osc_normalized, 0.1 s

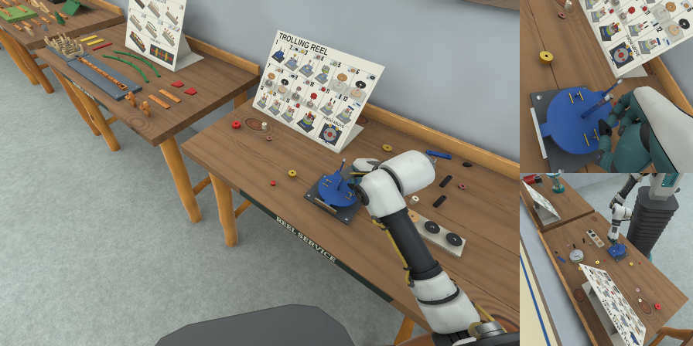R 429 -347 929, 0 1 -100, 98 -18 0, 4, tips 17 33 106, 18 60 108, 7 45 65, -10 43 57, -22 41 53. Base. Camera 75 -18 1483, 63 -11 -77, -18 -98 0

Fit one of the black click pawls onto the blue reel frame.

[0.000, -0.001, -0.027, -0.012, -0.003, -0.012, 0.99, 0.000, 0.000, 0.000, -0.005, 0.008, 0.006, 0.000, 0.000, 0.000, 0.000, 0.000, 0.000, 0.000, 0.000, 0.000, 0.000, 0.000, 0.000]
